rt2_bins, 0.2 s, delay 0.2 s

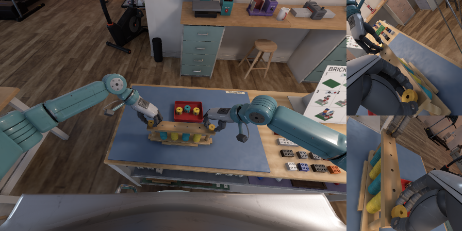R 398 -166 160, -1 0 -100, 64 77 -1, 19, tips 15 29 124, 24 63 125, 6 64 125. L 420 97 161, 0 0 -100, 18 98 0, 19, tips 16 -29 123, 24 -63 125, 6 -64 124. Base. Head 0 56. Camera 101 -1 688, 56 0 -83, 0 -100 0

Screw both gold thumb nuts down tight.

0 128 128 128 127 128 39 243 128 128 128 128 128 128 128 128 128 128 128 128 128 128 39 244 128 128 128 128 128 128 128 128 128 128 128 128 128 128
